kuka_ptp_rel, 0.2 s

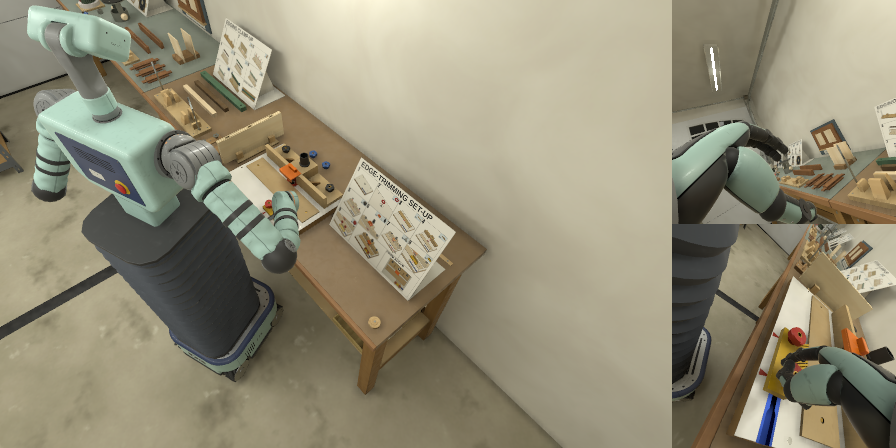R joints -18 60 -26 121 63 -51 -5, 221 -289 74, -9 -11 -99, 65 75 -14, 0, tips 28 66 79, 26 90 103, 4 33 54. L joints -30 18 46 106 102 -23 -35, 251 618 253, 78 14 -61, -46 -54 -71, 60, tips 12 -3 104, 18 -76 105, 4 -76 105. Torso joints 407. Base. Camera -431 -867 1182, 53 29 -80, 47 -88 0

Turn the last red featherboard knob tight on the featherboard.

R: PTP_REL {A1 3.99, A2 -0.66, A3 -1.08, A4 -2.25, A5 1.94, A6 -1.42, A7 0.25}
R: SET_index({index_x -0.2, index_y 2.7, index_z -1.5})
L: PTP_REL {A1 -0.04, A2 -0.12, A3 0.11, A4 0.06, A5 0.22, A6 -0.12, A7 -0.17}
L: GRIP(60.6)
